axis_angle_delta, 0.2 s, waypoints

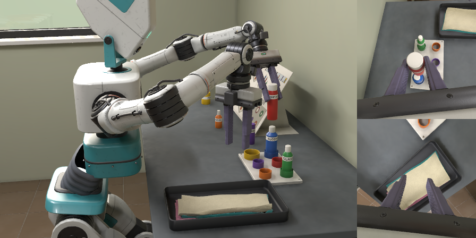R 410 -311 182, 0 0 -100, 64 -77 0, 48. L 595 -70 242, 14 -57 -81, -98 -20 -2, 35. Base. Camera 105 -1472 654, 11 94 -32, 99 -12 -2

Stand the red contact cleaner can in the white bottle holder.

right position: 0.0 0.0 0.0; rotation: 0.93 0.37 -0.01 0.1
left position: 0.7 -3.9 -3.0; rotation: 0.00 -0.03 -1.00 1.3; gripper: 3.0
base: 0.0 0.0 0.0
